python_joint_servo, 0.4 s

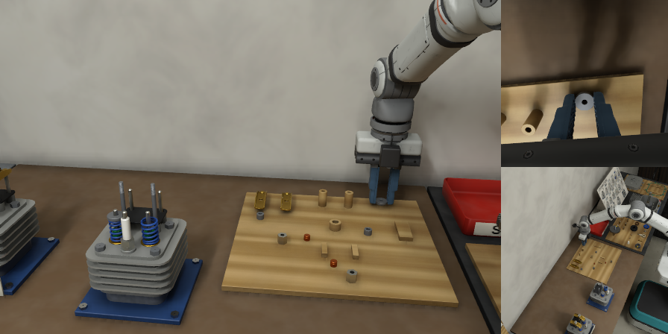R joints -12 58 67 0 56 12, 729 147 26, 0 0 -100, 0 -100 0, 21. Torso joints 534. Base. Camera -137 285 450, 91 12 -40, 13 -99 0
arm.servo_j([-0.217, 1.005, 1.165, 0.002, 0.972, 0.211])
arm.gripper.move(0.021)
torso.move(0.534)
base.move(0.000, 0.000, 0.000)

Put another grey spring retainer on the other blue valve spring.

arm.servo_j([-0.280, 0.871, 1.271, 0.002, 0.999, 0.275])
arm.gripper.move(0.011)
